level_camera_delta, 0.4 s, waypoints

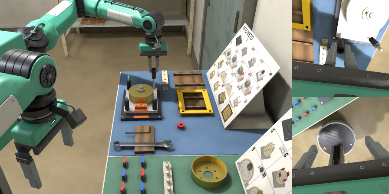R -202 446 427, 0 100 0, -31 0 -95, 110. L 19 609 1099, 0 100 0, -100 0 1, 17. Base. Camera 731, -1 57 82, 100 2 0

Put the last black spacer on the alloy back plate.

R500500500500500500500 L501537500500500500483 B500500500
